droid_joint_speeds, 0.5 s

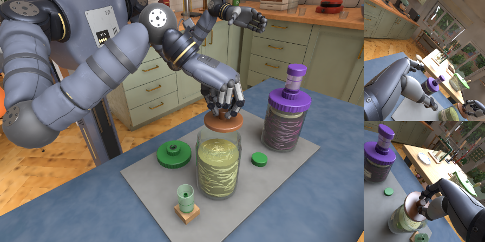R joints 58 38 -44 106 38 -87 41, 615 -184 237, 14 1 -99, 99 8 14, 14, tips 15 30 124, 24 60 126, 6 58 125, -10 42 56, -22 42 51. L joints 19 21 23 120 64 -74 59, 544 261 330, 37 -91 -19, -93 -38 2, 96, tips 15 12 123, 21 -106 124, 4 -106 125, -13 -107 122, -28 -104 102. Torso joints 698. Base. Camera 737 -572 498, -42 70 -58, 88 47 -6

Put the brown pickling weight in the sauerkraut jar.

[-0.09, 0.09, 0.03, 0.01, -0.02, 0.06, 0.00, 1.00, 0.000, 0.000, 0.000, 0.000, 0.000, 0.000, 0.000, 0.000, 0.000, 0.000, 0.000, 0.000, 0.000, 0.000, 0.000, 0.00, 0.00, 0.00, 0.00, 0.00, 0.00, 0.00, 0.00, 0.000, 0.000, 0.000, 0.000, 0.000, 0.000, 0.000, 0.000, 0.000, 0.000, 0.000, 0.000, 0.000, 0.000, 0.000, 0.000, 0.000, 0.000, 0.000]
